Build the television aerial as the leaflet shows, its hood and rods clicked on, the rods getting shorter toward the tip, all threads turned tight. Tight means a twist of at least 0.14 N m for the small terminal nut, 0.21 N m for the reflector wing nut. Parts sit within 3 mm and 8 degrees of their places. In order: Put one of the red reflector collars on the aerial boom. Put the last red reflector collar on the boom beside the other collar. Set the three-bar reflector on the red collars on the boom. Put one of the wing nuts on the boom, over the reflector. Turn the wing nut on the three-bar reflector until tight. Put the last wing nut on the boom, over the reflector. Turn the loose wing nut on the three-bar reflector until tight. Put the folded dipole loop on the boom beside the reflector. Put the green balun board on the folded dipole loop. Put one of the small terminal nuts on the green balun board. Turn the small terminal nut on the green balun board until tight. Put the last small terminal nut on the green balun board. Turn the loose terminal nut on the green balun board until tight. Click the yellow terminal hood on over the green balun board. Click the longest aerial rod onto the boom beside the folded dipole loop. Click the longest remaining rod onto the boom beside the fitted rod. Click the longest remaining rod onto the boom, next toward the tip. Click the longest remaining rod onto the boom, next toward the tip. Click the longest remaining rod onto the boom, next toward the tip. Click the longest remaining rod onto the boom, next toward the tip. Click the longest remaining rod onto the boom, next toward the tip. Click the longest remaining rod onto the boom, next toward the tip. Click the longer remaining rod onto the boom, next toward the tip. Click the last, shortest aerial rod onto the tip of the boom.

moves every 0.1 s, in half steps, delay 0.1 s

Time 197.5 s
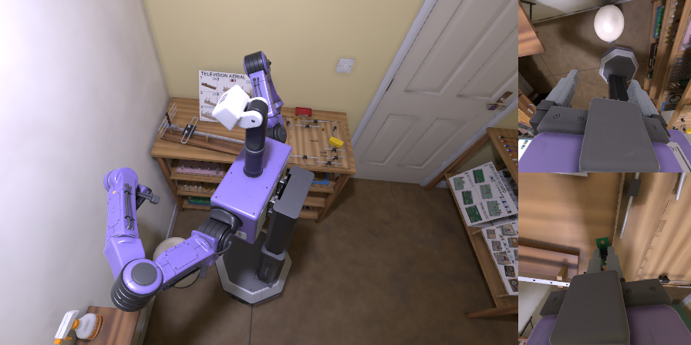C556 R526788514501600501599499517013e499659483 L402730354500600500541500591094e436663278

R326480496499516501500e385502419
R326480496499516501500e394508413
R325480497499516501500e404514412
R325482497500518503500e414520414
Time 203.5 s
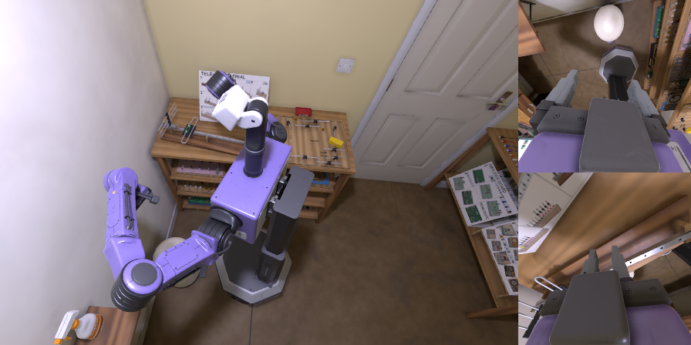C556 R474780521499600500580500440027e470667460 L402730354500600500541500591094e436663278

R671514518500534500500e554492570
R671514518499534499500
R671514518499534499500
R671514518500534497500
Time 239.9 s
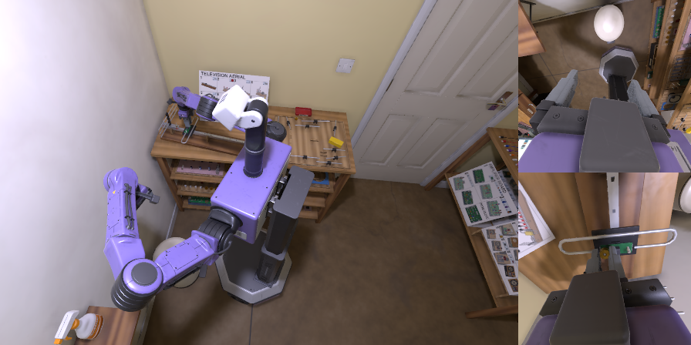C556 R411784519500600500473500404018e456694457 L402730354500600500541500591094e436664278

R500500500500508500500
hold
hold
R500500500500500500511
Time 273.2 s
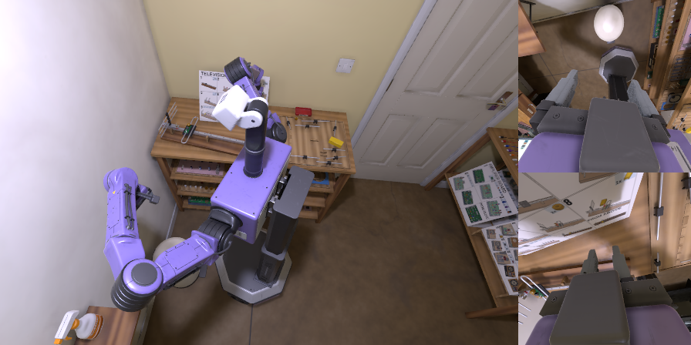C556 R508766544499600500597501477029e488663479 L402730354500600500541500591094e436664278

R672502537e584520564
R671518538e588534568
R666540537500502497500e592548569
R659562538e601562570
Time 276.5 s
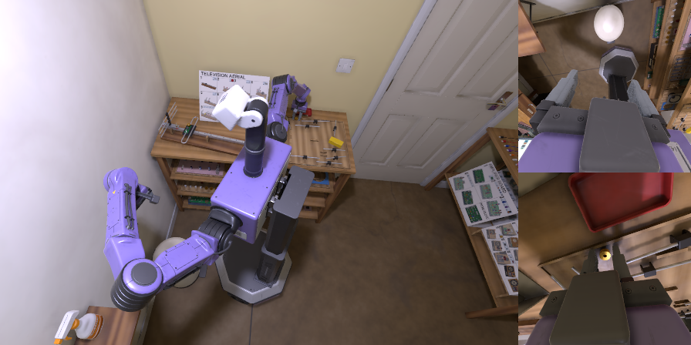C556 R577804559500600500597500476029e538698506 L402730354500600500541500591094e436663278

R500500500500500500471
hold
hold
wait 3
R499472499
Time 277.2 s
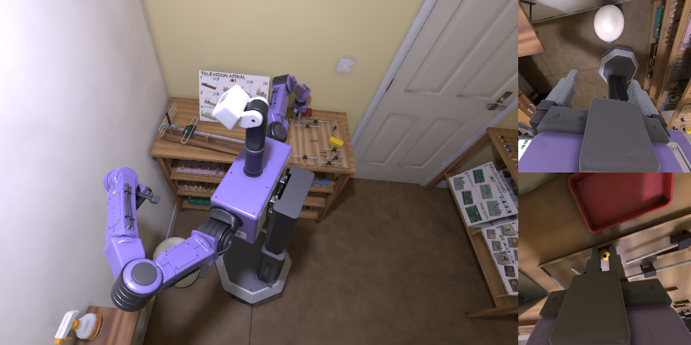C556 R577804559500600500597500476018e538698506 L402730354500600500541500591094e436663278

R492444497
R469410491500492500500
R444392482500482500500
R414384475500472500500
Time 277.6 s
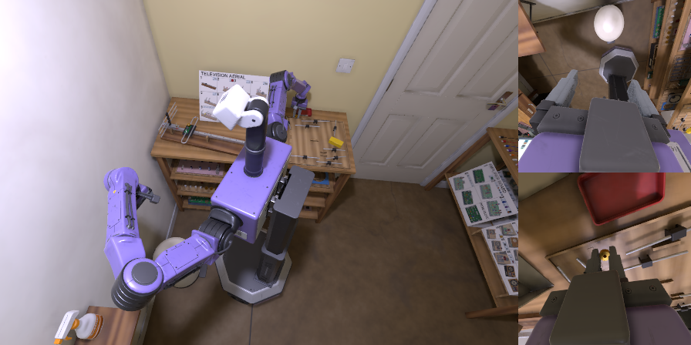C556 R575796559500600500597500478018e534693505 L402730354500600500541500591094e436663278

R392386466500464500500
R375396460499460501500e398396449
R366408457499458501500
R355424454497456500500
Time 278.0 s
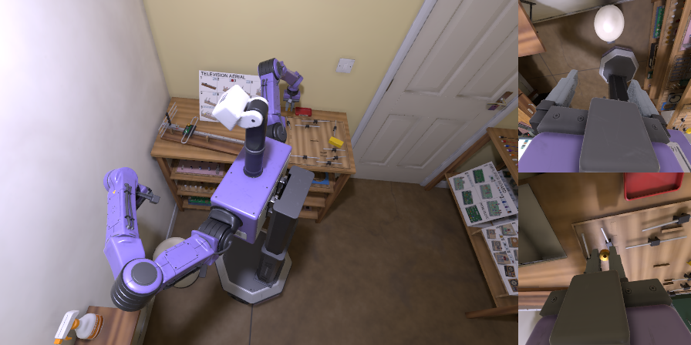C556 R558779554500600501600500496018e520676500 L402730354500600500541500591094e436663278

R348438452497456500500
R341456451497456500500
R340474449499456501500
R337490449499456501500
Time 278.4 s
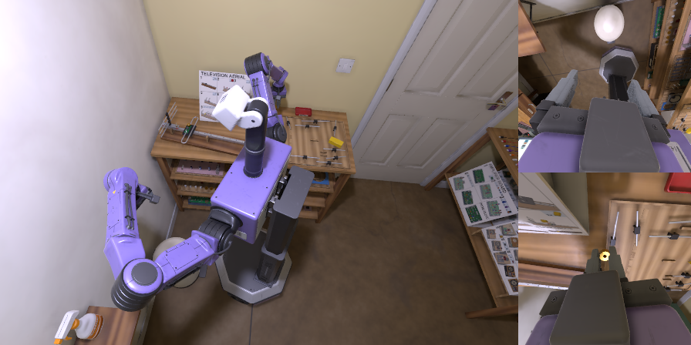C556 R535769547500600501598500519018e505664489 L402730354500600500541500591094e436663278

R335500448499456501500e425476437
R334506449497456500500
R335508448499456499500
R335508448500456500500
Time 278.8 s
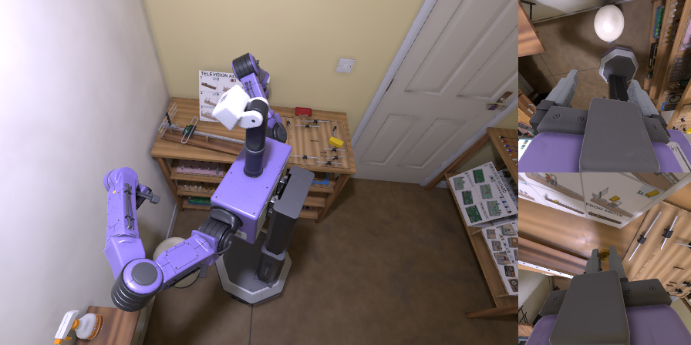C556 R509769539500600500591500542018e493659479 L402730354500600500541500591094e436663278

R335508448500456500500
R335508448499456501500e443506444
R335508448499456501500e443512447
R337508449499456501500e446516450
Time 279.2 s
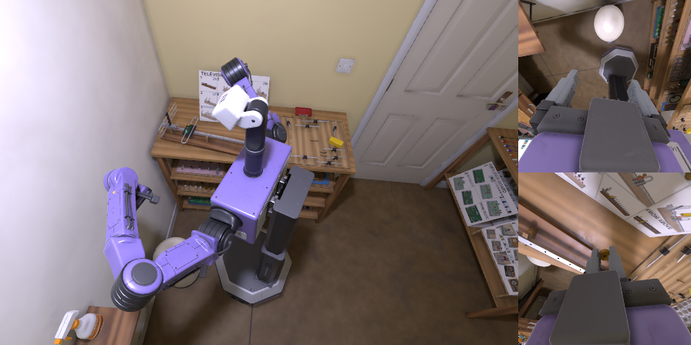C556 R481770530501600500577499564018e481659467 L402730354500600500541500591094e436663278

R335508451499456501500e448520452
R337508449499458501500e450526457
R335508448499458501500
R335508448500458503500
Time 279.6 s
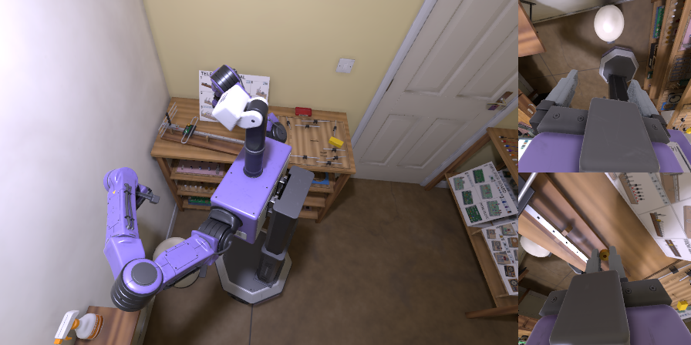C556 R455771522501600500560500580018e473663460 L402730354500600500541500591094e436663278

R337508449501456501500
R337508449501456501500
R338508451500456500500
R345510452499460501500e458560488
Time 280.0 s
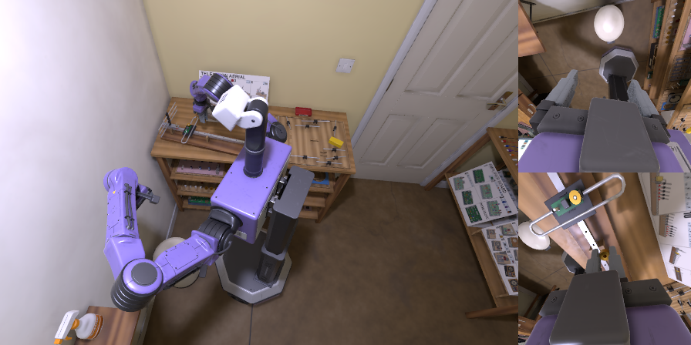C556 R432772515501600500542499591018e467667457 L402730354500600500541500591094e436663278

R362514458499464501500
R399524470500474503500
R437534481
R469532491
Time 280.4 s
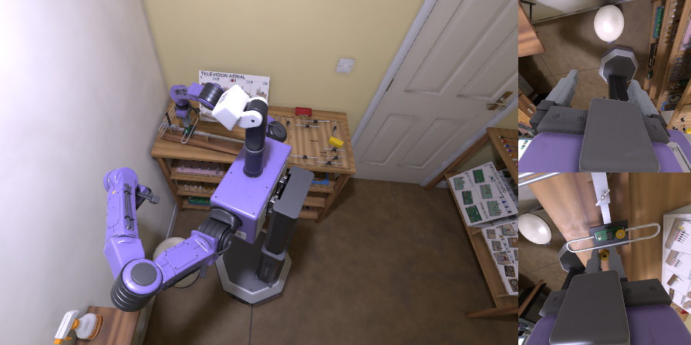C556 R411776508501600500523500597018e460679455 L402730354500600500541500591094e436663278

R486522497
R494510500500498500500
hold
hold
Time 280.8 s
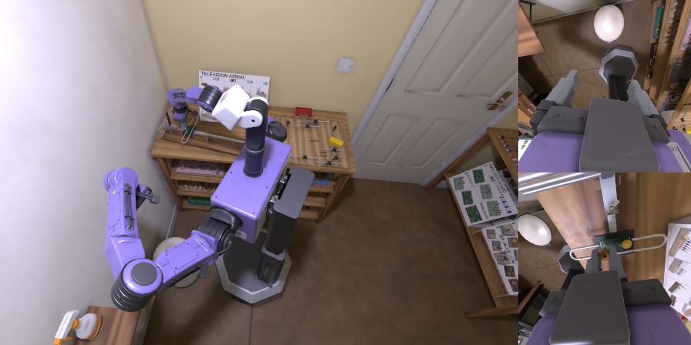C556 R409778508500600500522500597018e460681456 L402730354500600500541500591094e436663278

R500500500500500500500
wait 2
R501506501
R501510501
R501514501
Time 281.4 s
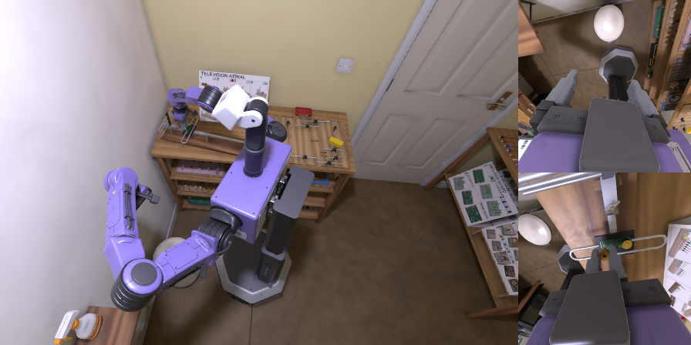C556 R409779508500600500522500598018e459682456 L402730354500600500541500591094e436663278

R500514500
R500514500
R500516500
R500518500
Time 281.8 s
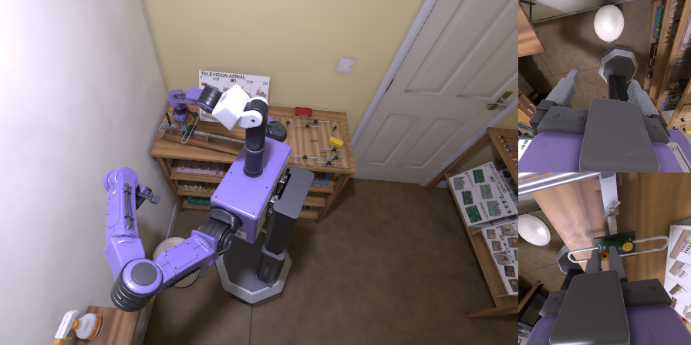C556 R409781508500600500522500598018e459682457 L402730354500600500541500591094e436663278

R500520500
R500516500
R500512500
R500508500
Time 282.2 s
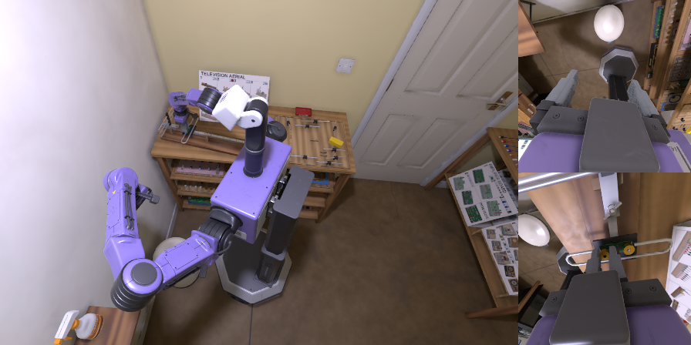C556 R409784508500600500522500598018e459684457 L402730354500600500541500591094e436663278

hold
hold
hold
R500504500500500500511
hold
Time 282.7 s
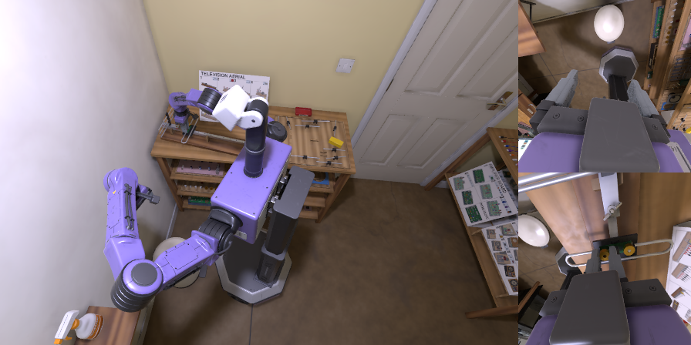C556 R409784508500600500522500598018e459685457 L402730354500600500541500591094e436663278

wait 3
R501500501
R503496500
hold
hold
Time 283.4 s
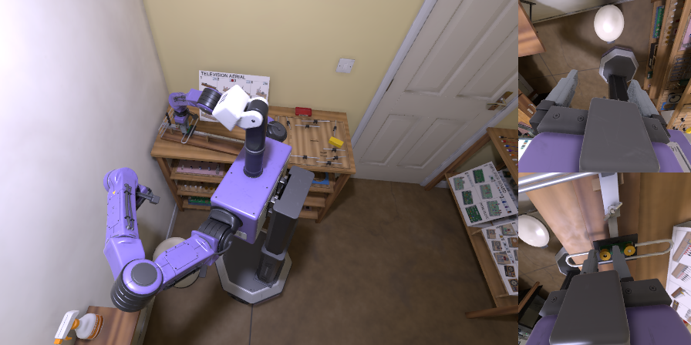C556 R409784508500600501522499598029e459684457 L402730354500600500541500591094e436663278

hold
R499498499
R499498499500500500486
hold
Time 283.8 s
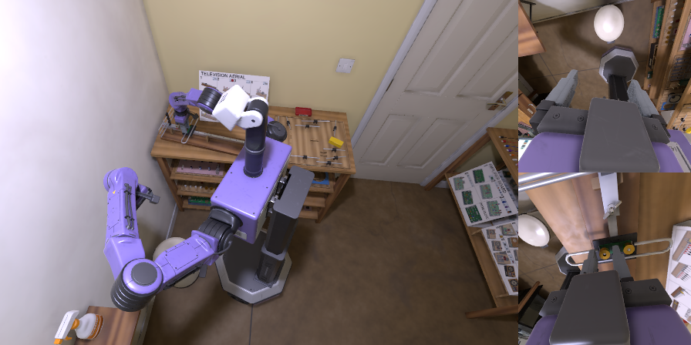C556 R409784508500600500522500598029e459684457 L402730354500600500541500591094e436663278

R500500500
R500500500
hold
R500500500500500500495
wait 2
R500500500500544500500
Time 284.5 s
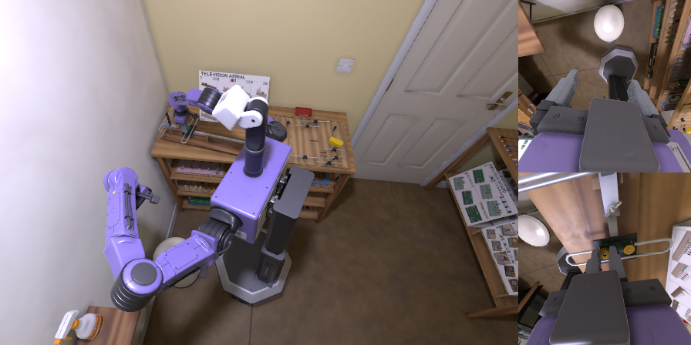C556 R409784508500600500522500598018e459684457 L402730354500600500541500591094e436663278

R500500500500588500500
R500500500500624500500e490512481
R500500500500638500500
R500500500500642500500
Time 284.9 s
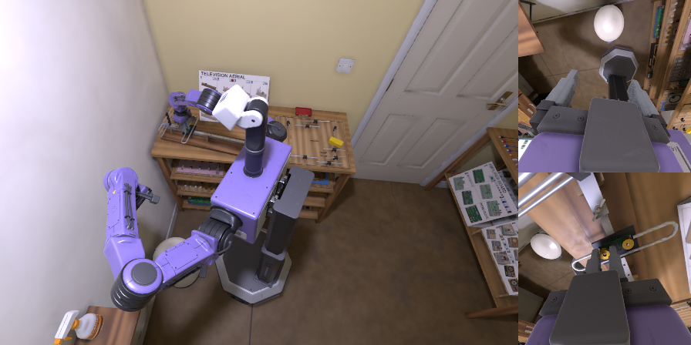C556 R409784508500600500562500579018e458685455 L402730354500600500541500591094e436663278

R500500500500644500500e490514481
R500500500500644500500
R500500500500646500500
R500500500500646500500
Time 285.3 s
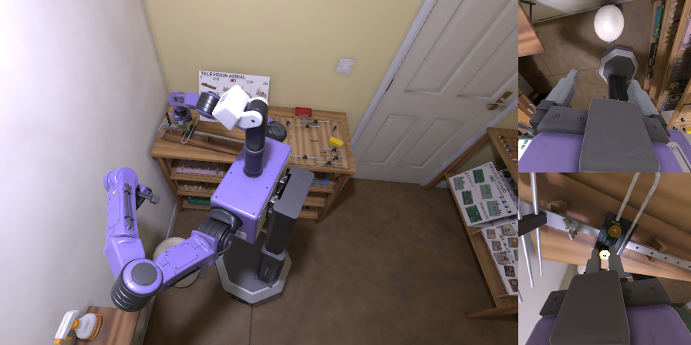C556 R409784508500600500598500522018e457687453 L402730354500600500541500591094e436663278

R500500500500646500500
R500500500500646500500
R500500500500646500500
R500500500500646500500e501498499
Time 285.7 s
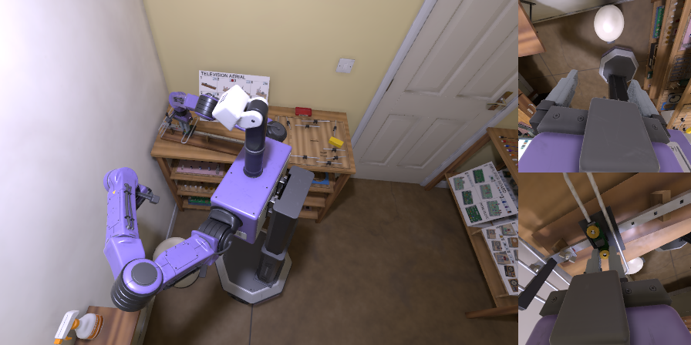C556 R409784508500600500584500446018e456688452 L402730354500600500541500591094e436663278

R500500500500644500500
R500500500500644500500
R500500500500638500500
R500500500500602500500
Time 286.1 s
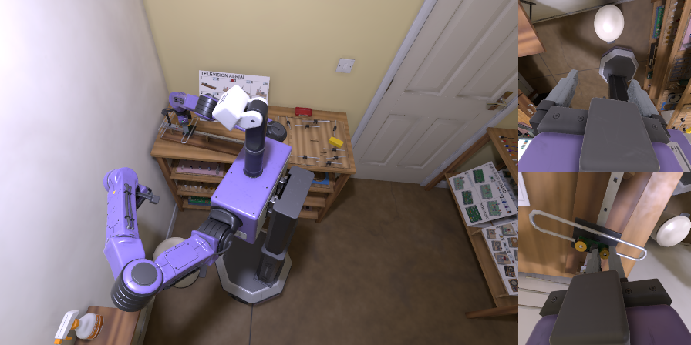C556 R409784508500600500521500402018e456688451 L402730354500600500541500591094e436664278

R500500500500560500500
hold
hold
hold
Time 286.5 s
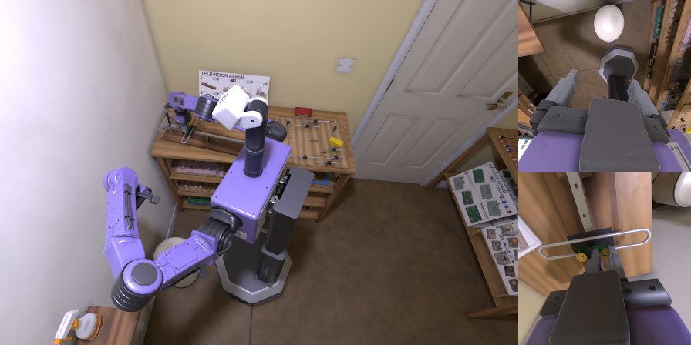C556 R409784508500600500477500403018e455689451 L402730354500600500541500591094e436663278

hold
R500500500500500500511
hold
hold
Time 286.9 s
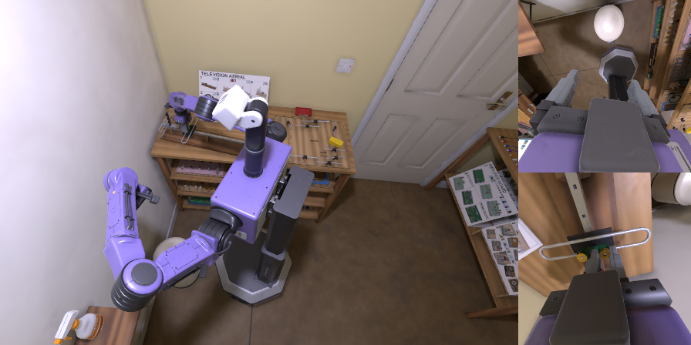C556 R409784508500600500476500403029e455689451 L402730354500600500541500591094e436663278

hold
R500500500500492500500
R500500500500452500500
R500500500500406500500
R500498500500370500500
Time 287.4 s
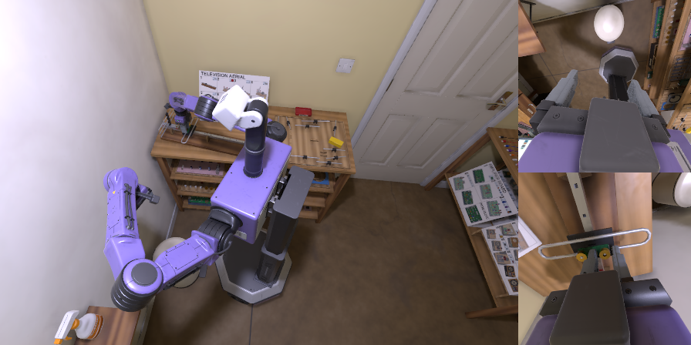C556 R409784508500600500482500402029e456689451 L402730354500600500541500591094e436664278

R501498501500352500500e505490511
R500498500500346500500
R500498500500344500500
R500500500500342500500
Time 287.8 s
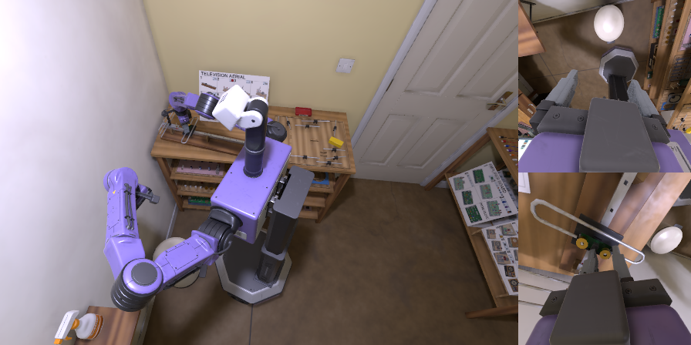C556 R409784508500600500553500415029e456687453 L402730354500600500541500591094e436663278

R500500500500342500500
R500500500500342500500e511488517
R500498500500344500500
R500500500500344500500
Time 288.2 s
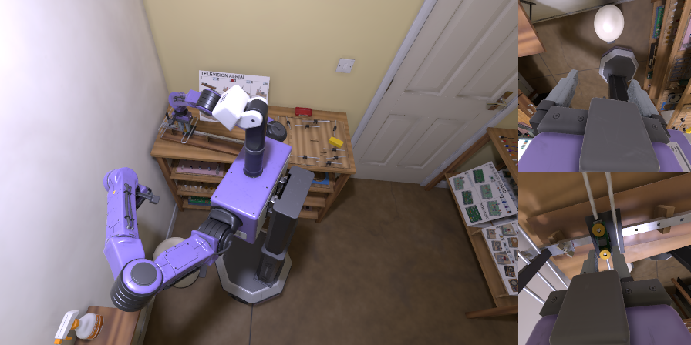C556 R409784508500600500599500484029e458685456 L402730354500600500541500591094e436663278

R500500500500344500500
R500500500500342500500e514488523
R500498500500342500500
R500500500500342500500
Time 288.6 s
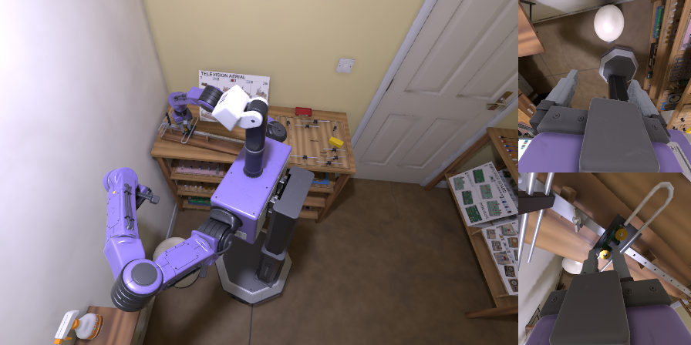C556 R409784508500600500570500572029e461683460 L402730354500600500541500591094e436663278

R501500499500344500500
R500500500500344500500
R500498500500344500500e518492530
R500498500500342500500
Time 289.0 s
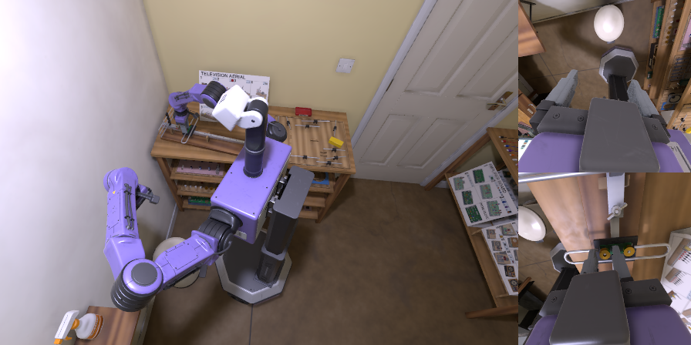C556 R409784508500600500492500600029e464681465 L402730354500600500541500591094e436663278

R500500500500342500500
R500500500500342500500
R500500500500344500500
R500498500500344500500
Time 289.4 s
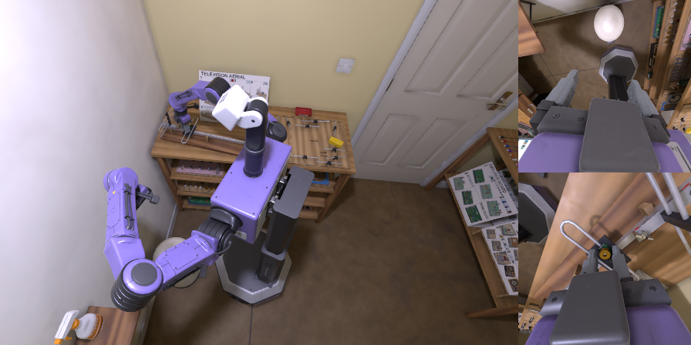C556 R409784508500600500419500559029e467681471 L402730354500600500541500591094e436663278

R500498500500344500500e521502533
R500498500500344500500
R500500500500352500500
R500500500500390500500
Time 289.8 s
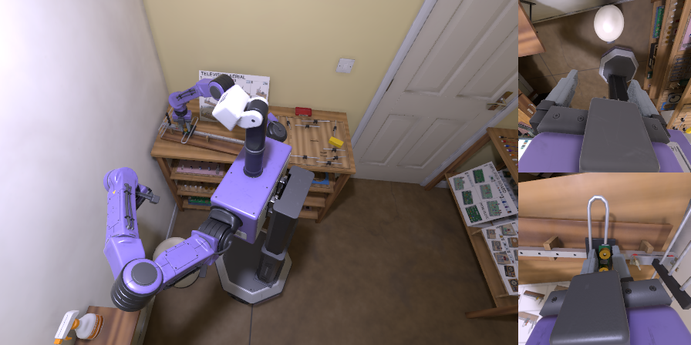C556 R409784508500600500402500479029e470681476 L402730354500600500541500591094e436663278

R500500500499436501487
hold
hold
R500500500500498500496
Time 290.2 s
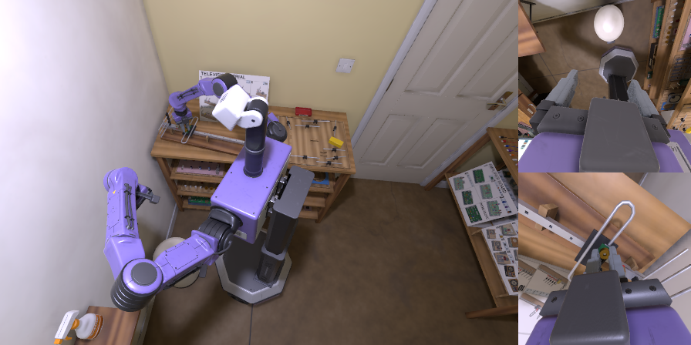C556 R409784508500600500417500444018e472682479 L402730354500600500541500591094e436663278

hold
hold
R500500500500548500500
R500500500500596500500
R500500500500638500500
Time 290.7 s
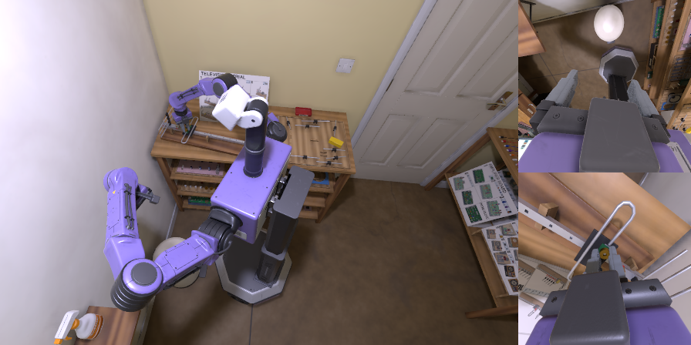C556 R409784508500600500415500447018e472682478 L402730354500600500541500591094e436663278

R500500500501652499500
R500500500501658499500
R500500500501658499500e471500456
R500500500500658500500
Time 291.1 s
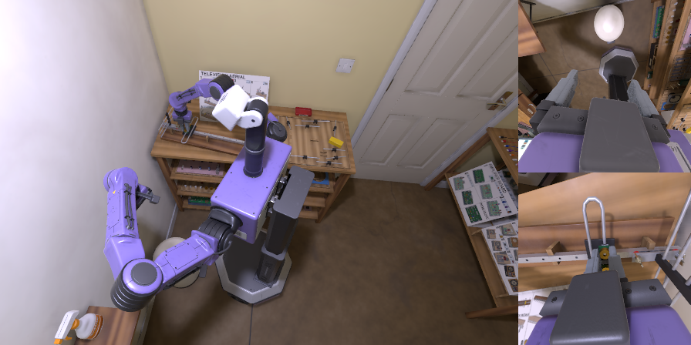C556 R409784508500600500405500531018e467680472 L402730354500600500541500591094e436663278

R500500500500658500500
R500500500500660500500
R500500500500660500500
R500500500500660500500
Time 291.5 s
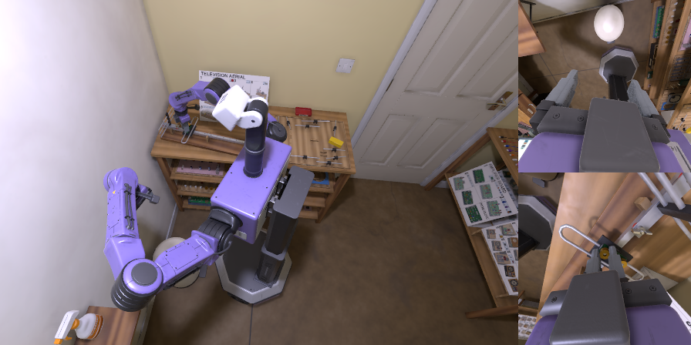C556 R409784508500600500452500588018e465681467 L402730354500600500541500591094e436664278

R500500500500658500500
R500500500499658499500e478514466
R500500500499658499500
R500500500500660500500
